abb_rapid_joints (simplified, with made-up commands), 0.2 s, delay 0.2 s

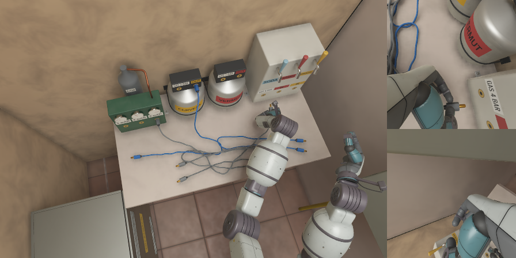R joints 17 -24 -5 126 -31 -57 139, 697 -123 359, 95 18 25, 31 -61 -73, 17, tips 24 32 133, 25 85 136, 9 54 93. L joints 47 5 -24 73 3 -80 149, 898 84 71, 73 -42 -54, 13 -69 71, 3, tips 21 -39 134, 27 -69 137, 9 -55 80. Torso joints 560. Base. Camera 311 420 1243, 36 3 -93, 9 -100 0
T_ROB_R: MoveAbsJ [17.5,-23.8,-5.2,125.9,-31.2,-57.0,138.8], v10, fine, tool0;
T_ROB_R: g_MoveTo 16.9;
T_ROB_R: Set_thumb [24.4,32.0,133.1];
T_ROB_R: Set_index [25.4,84.7,135.6];
T_ROB_R: Set_middle [8.5,54.0,93.2];
T_ROB_L: MoveAbsJ [47.0,4.8,-24.1,73.3,3.1,-80.3,148.9], v10, fine, tool0;
T_ROB_L: g_MoveTo 3.3;
T_ROB_L: Set_thumb [21.2,-38.6,134.1];
T_ROB_L: Set_index [27.0,-69.3,137.3];
T_ROB_L: Set_middle [8.9,-55.3,80.2];
Set_torso [560.4];
Set_base [0.0,0.0,0.0];

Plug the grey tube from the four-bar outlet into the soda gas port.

T_ROB_R: MoveAbsJ [17.4,-23.7,-5.3,125.9,-31.2,-56.9,138.8], v10, fine, tool0;
T_ROB_R: g_MoveTo 17.0;
T_ROB_R: Set_index [25.2,85.0,135.7];
T_ROB_R: Set_middle [8.6,54.0,92.4];
T_ROB_L: MoveAbsJ [52.4,1.1,-19.5,61.9,2.5,-79.2,155.3], v300, fine, tool0;
T_ROB_L: g_MoveTo 0.0;
T_ROB_L: Set_thumb [28.3,-63.1,121.1];
T_ROB_L: Set_index [32.3,-47.2,121.2];
T_ROB_L: Set_middle [8.9,-56.2,78.7];
